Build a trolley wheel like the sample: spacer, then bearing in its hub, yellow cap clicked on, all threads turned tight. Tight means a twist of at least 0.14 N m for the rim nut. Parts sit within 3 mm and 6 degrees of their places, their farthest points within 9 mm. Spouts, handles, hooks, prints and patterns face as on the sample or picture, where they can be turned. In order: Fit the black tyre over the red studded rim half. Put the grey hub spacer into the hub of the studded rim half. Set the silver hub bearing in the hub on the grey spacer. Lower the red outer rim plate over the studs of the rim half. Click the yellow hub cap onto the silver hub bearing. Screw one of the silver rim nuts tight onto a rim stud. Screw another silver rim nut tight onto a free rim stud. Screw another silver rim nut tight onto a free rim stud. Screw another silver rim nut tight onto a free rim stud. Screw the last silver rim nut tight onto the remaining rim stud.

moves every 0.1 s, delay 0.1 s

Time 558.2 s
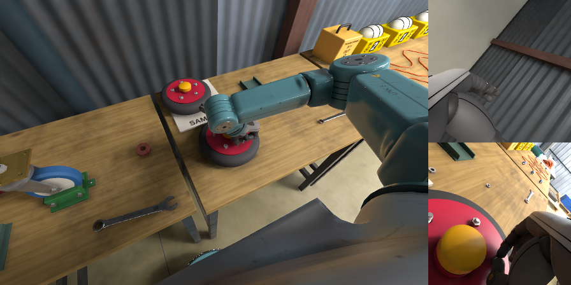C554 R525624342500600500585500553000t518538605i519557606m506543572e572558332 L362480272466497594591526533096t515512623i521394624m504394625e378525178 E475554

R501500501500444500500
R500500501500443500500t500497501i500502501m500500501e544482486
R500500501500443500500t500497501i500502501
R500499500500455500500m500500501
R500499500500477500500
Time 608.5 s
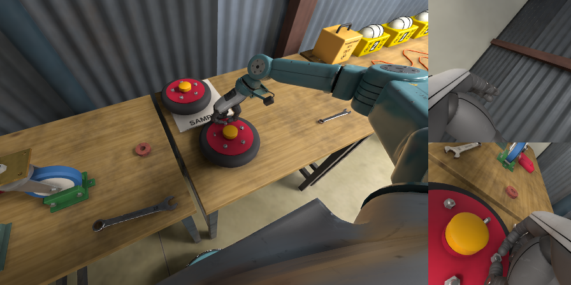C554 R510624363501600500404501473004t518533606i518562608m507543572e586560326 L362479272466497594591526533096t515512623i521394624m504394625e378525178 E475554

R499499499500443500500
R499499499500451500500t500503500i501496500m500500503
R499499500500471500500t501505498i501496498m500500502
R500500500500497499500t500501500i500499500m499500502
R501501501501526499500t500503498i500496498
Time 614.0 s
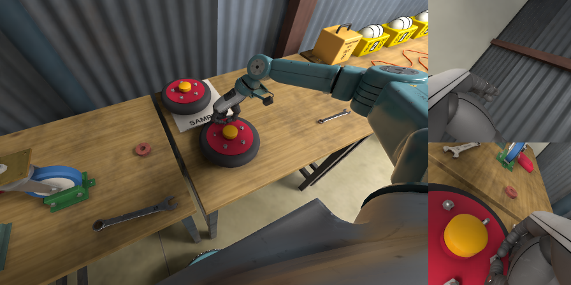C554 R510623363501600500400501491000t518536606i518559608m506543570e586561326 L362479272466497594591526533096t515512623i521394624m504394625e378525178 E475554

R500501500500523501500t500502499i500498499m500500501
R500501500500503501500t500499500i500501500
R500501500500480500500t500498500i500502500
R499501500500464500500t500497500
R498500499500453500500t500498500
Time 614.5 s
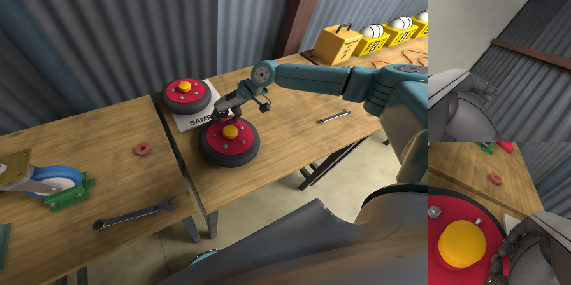C554 R510623363501600500400501500002t518535606i518560608m506543570e591559324 L362479272466497594591526533096t515512623i521394624m504394625e378525178 E475554

R498500499500447501500i500501500m500500502
R499499499500444501500t500499500e446502518
R499499499500444500500t500501500i500499500m500500504
R499499500501458500500
R500500500500479499500t501507497i501493497m499500500
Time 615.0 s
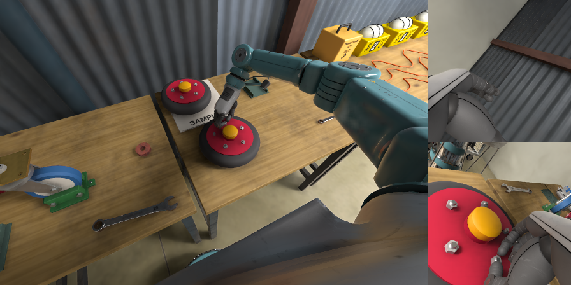C554 R509623362499600500440499420004t518533606i518561608m507543573e568562331 L362479272466497594591526533096t515512623i521394624m504394625e378525178 E475554

R501500501501510499500t500502500i500497500m500500501
R501500501501537499500t501505498i501495498m500500499e541500493
R502501501500553499500t501513493i502488493m500500497
R502501501500557500500t502520488i504481487
R502501501500554500500i504482487m500500497e548493484
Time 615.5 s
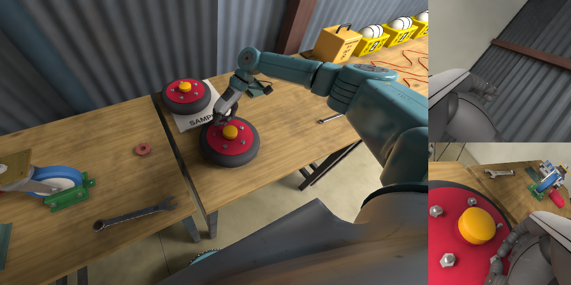C554 R509624363501600500412501453001t518536606i518559608m506543572e575562330 L362480272466497594591526533096t515512623i521394624m504394625e378525178 E475554

R502501501500549500500i504481487m500500497
R501501500500542501500t502514492i503486492m500500498
R500501500500527501500t500504498i500495498m500500501
R500501500500507501500t500499500i500501500
R500501500500484500500t500498500i500502500
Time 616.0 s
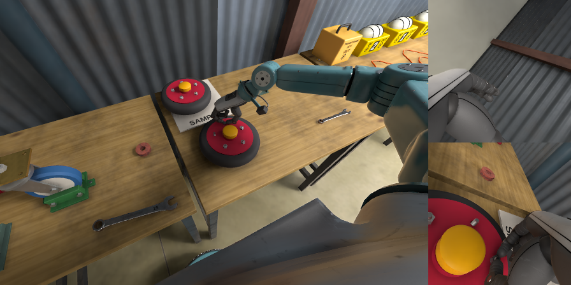C554 R510623363501600500402501519001t518536606i518559608m506543570e592558323 L362479272466497594591526533096t515512623i521394624m504394625e378525178 E475554

R499501500500466500500t500497500i500503500
R498500500500455501500t500498500
R498500499500448501500m500500501e458506516
R499500499500444500500t500499500m500500502
R499499499500443500500m500500503
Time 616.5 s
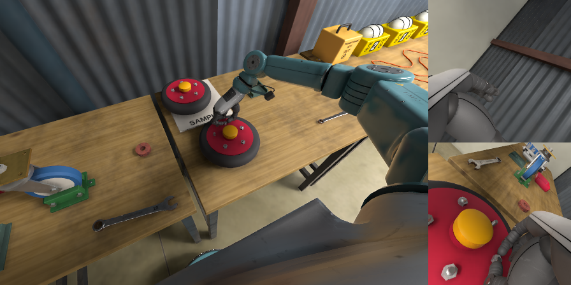C554 R510624363500600500412500452004t518533606i518562608m506543571e581562328 L362479272466497594591526533096t515512623i521394624m504394625e378525178 E475554

R499499499500454500500t500502501i500498500
R500499500500475499500t500506498i501494497m500500501
R501500501501504499500t500502500i500498500m500500501
R501501501501532499500t500502498i500497498e536499495
R501501501501550499500t501510494i502490495m500500498
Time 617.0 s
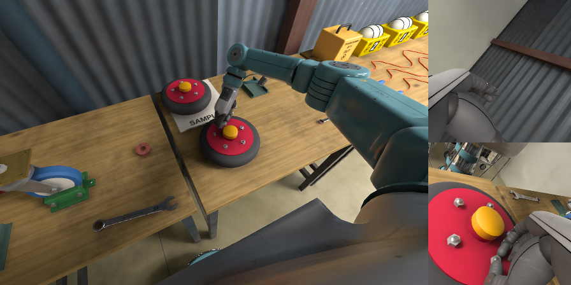C554 R509624363500600500439500421001t518535606i518559607m506543574e563562332 L362480272466497594591526533096t515512623i521394624m504394625e378525178 E475554

R502500501500557500500t502518489i503483489m500500497
R502500501500555501500t502520488i504481488m500500497
R502500500500550500500t502521487i503480487m500500497e539489486
R501500500500544500500t501517490i502484490
R500500500500530501500t500507497i501493497m500500499
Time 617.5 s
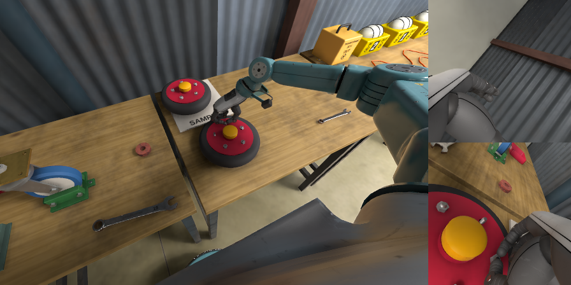C554 R510623363501600500400501501000t519536606i519559608m506543570e588559325 L362479272466497594591526533096t515512623i521394624m504394625e378525178 E475554

R500500500500512502500t500499500i501500500m500500502
R500501500500488501500i500502500
R499501500500469500500t500498500
R499500499500457500500t500498500e472514510
R498499499500449500500i500501500
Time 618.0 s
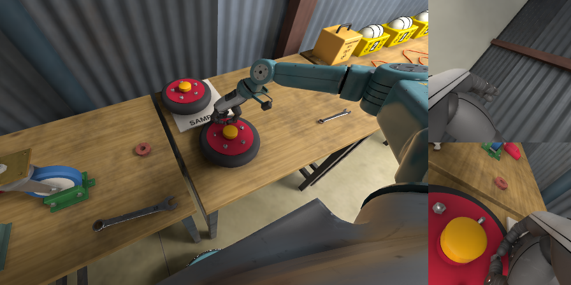C554 R510624363500600500400500491002t519535606i519561608m506543572e589559325 L362479272466497594591526533096t515512623i521394624m504394625e378525178 E475554

R499500498500445500500t500498500i500501500m500500501
R498500499500443500500i499501500
R499500499500451500500t499503500i499496500m500500502
R499499500500470500500t500505498i500496498
R501499500500497499500t499500500i500499500
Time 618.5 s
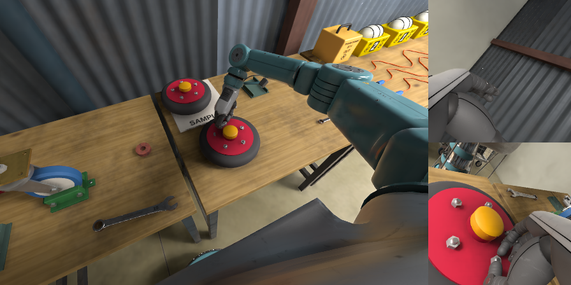C554 R509624362499600500444499417003t518534606i518560608m506543573e565563331 L362480272466497594591526533096t515512623i521394624m504394625e378525178 E475554

R501500501500527499500t500502499i501497499e530499496
R501501501501547499500t501510495i502490495m500500498
R502501501501556499500t502518489i503483489m500500497
R502500501500556500500t502520487i503481487m500500497
R502500501500551501500m500500497e542491484
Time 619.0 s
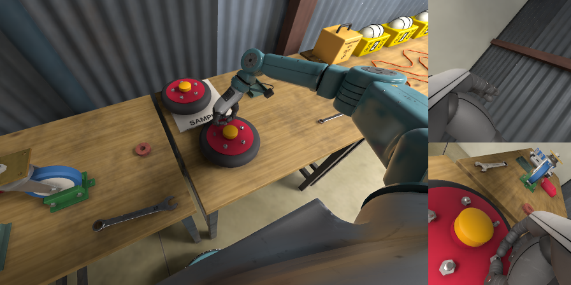C554 R510623363501600501407501464000t519536606i519559608m506543571e578562328 L362479272466497594591526533096t515512623i521394624m504394625e378525178 E475554

R502500500500546501500t501517489i502483489m500500497
R501500500500533501500t501508496i501492496m500500499
R500500500500517501500t500499500i499500500m500500502
R500500499500494500500t500498500i500501500
R499500500500472500500t500497500i500502500
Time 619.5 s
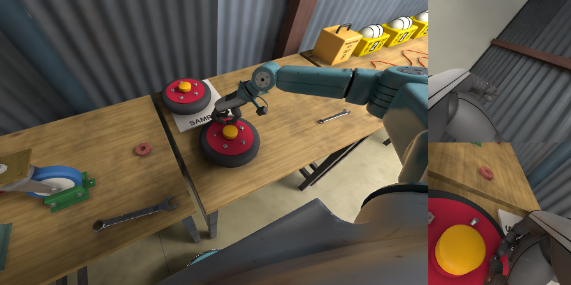C554 R510624363500600500402500519001t519535606i519559608m506543570e592559323 L362480272466497594591526533096t515512623i521394624m504394625e378525178 E475554

R499500500500463501500t500498500i500502500
R498500499500475501500
Rt499499500i499502500m500500501
R500499500500498500500i499501500m500500502
Rt499499500
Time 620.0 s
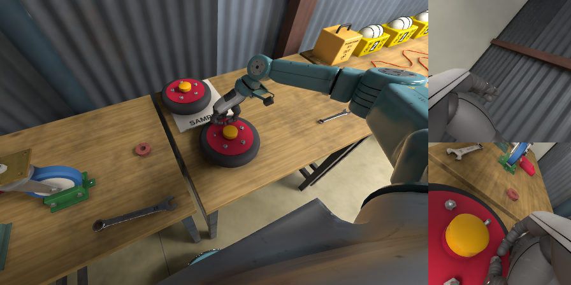C554 R510624363500600500402500480005t518533606i519562608m506543572e586562326 L362480272466497594591526533096t515512623i521394624m504394625e378525178 E475554

Rm500500502
R500501500
R500501500500487499500
R500501499500465499500
R499500499500449500500e451500517
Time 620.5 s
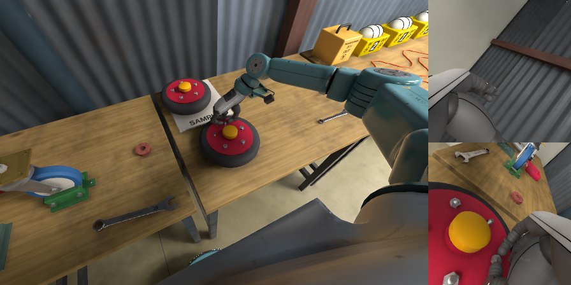C554 R510624363500600500406500467005t518532606i518562608m506543574e584562326 L362479272466497594591526533096t515512623i521394624m504394625e378525178 E475554

R499499499500443501500
R499498499500456500500
R499499499500479500500
R501500500500495499500
hold
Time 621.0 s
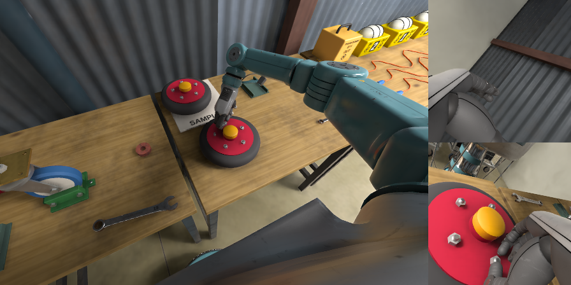C554 R509624362499600500447500415005t518532606i518562608m506543574e563562332 L362479272466497594591526533096t515512623i521394624m504394625e378525178 E475554

hold
R499500500500499500500t500503500i500497500
R500500500500503500500t500502499i500497499
R500501500500522500500t501509496i501491495m500500498
R501501501500542500500t500503500i500497500m500500501
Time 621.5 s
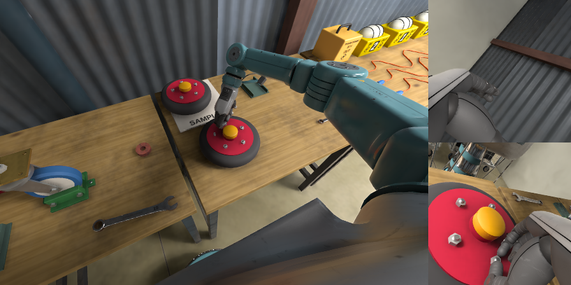C554 R509624362500600500443500418002t518534606i518560607m506543574e563562332 L362479272466497594591526533096t515512623i521394624m504394625e378525178 E475554

R501500501500553500500t501506497i501494497m500500499e556498486
R502500501500556500500t502514493i503486493m500500497
R501500500500553500500t503519488i505481487
R502501500500548500500i504481487m500500497
R501500500500537501500t501510494i502490494m500499500
